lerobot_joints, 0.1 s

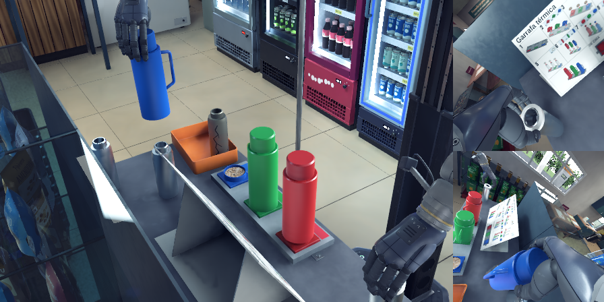R joints 34 93 -77 32 115 -84 -65, 656 -277 426, 0 0 -100, 45 89 0, 69, tips 16 5 124, 22 89 125, 4 89 125, -13 81 122, -27 84 109. L joints 90 37 -77 90 46 -61 -14, 469 408 174, 0 0 -100, -100 5 0, 50, tips 15 -13 124, 21 -79 125, 5 -77 125, -12 -73 122, -28 -85 109. Torso joints 797. Base. Camera 955 801 844, -35 -75 -55, -89 45 -6
{"right_j1.pos": 33.8, "right_j2.pos": 93.4, "right_j3.pos": -77.1, "right_j4.pos": 31.6, "right_j5.pos": 114.5, "right_j6.pos": -83.7, "right_j7.pos": -65.0, "right_grip.pos": 72, "right_thumb_x.pos": 15.9, "right_thumb_y.pos": 5.1, "right_thumb_z.pos": 124.5, "right_index_x.pos": 21.5, "right_index_y.pos": 89.0, "right_index_z.pos": 125.2, "right_middle_x.pos": 3.7, "right_middle_y.pos": 88.6, "right_middle_z.pos": 125.4, "right_ring_x.pos": -13.0, "right_ring_y.pos": 81.2, "right_ring_z.pos": 122.0, "right_little_x.pos": -27.2, "right_little_y.pos": 83.9, "right_little_z.pos": 109.3, "left_j1.pos": 90.1, "left_j2.pos": 37.3, "left_j3.pos": -77.4, "left_j4.pos": 90.2, "left_j5.pos": 45.5, "left_j6.pos": -61.4, "left_j7.pos": -14.3, "left_grip.pos": 52, "left_thumb_x.pos": 14.5, "left_thumb_y.pos": -13.2, "left_thumb_z.pos": 124.4, "left_index_x.pos": 21.0, "left_index_y.pos": -79.2, "left_index_z.pos": 125.3, "left_middle_x.pos": 4.6, "left_middle_y.pos": -77.5, "left_middle_z.pos": 125.0, "left_ring_x.pos": -12.3, "left_ring_y.pos": -72.5, "left_ring_z.pos": 121.8, "left_little_x.pos": -27.7, "left_little_y.pos": -85.1, "left_little_z.pos": 109.2, "t1.pos": 796.7, "forward.pos": 0.0, "left.pos": 0.0, "turn_left.pos": 0.0}

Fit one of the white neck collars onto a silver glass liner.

{"right_j1.pos": 33.8, "right_j2.pos": 93.5, "right_j3.pos": -77.1, "right_j4.pos": 31.7, "right_j5.pos": 114.5, "right_j6.pos": -83.7, "right_j7.pos": -64.9, "right_grip.pos": 56, "right_thumb_x.pos": 17.3, "right_thumb_y.pos": 31.1, "right_thumb_z.pos": 121.5, "right_index_x.pos": 21.2, "right_index_y.pos": 73.1, "right_index_z.pos": 125.3, "right_middle_x.pos": 4.0, "right_middle_y.pos": 80.7, "right_middle_z.pos": 125.0, "right_ring_x.pos": -12.9, "right_ring_y.pos": 80.8, "right_ring_z.pos": 122.1, "right_little_x.pos": -27.2, "right_little_y.pos": 83.9, "right_little_z.pos": 109.3, "left_j1.pos": 90.6, "left_j2.pos": 36.3, "left_j3.pos": -78.0, "left_j4.pos": 89.4, "left_j5.pos": 45.0, "left_j6.pos": -60.3, "left_j7.pos": -15.2, "left_grip.pos": 37, "left_thumb_x.pos": 15.5, "left_thumb_y.pos": -29.2, "left_thumb_z.pos": 122.4, "left_index_x.pos": 20.0, "left_index_y.pos": -71.2, "left_index_z.pos": 124.3, "left_middle_x.pos": 4.6, "left_middle_y.pos": -70.5, "left_middle_z.pos": 123.0, "left_ring_x.pos": -12.4, "left_ring_y.pos": -73.0, "left_ring_z.pos": 121.8, "left_little_x.pos": -27.7, "left_little_y.pos": -84.0, "left_little_z.pos": 109.2, "t1.pos": 796.8, "forward.pos": 0.0, "left.pos": 0.0, "turn_left.pos": 0.0}
